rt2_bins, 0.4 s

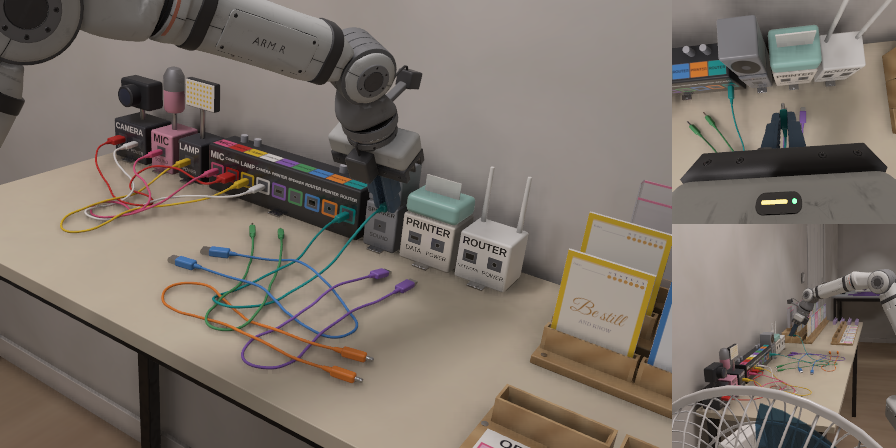R 565 -397 125, 44 -15 -88, -33 -95 0, 10. Camera -368 -555 508, 89 21 -41, 27 -96 8

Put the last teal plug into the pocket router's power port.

0 100 48 128 128 128 130 255
